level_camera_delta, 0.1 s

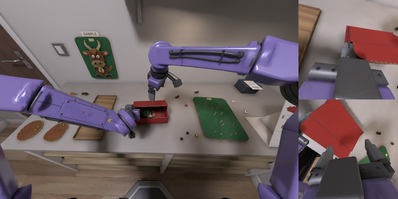R 39 331 388, 0 97 24, 50 -21 84, 94. L -93 443 357, 0 62 79, 100 0 0, 2. Base. Head 0 45. Camera 563, 0 71 71, 100 0 0

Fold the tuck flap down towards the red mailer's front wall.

R500503499500500500500 L500500500500500500498
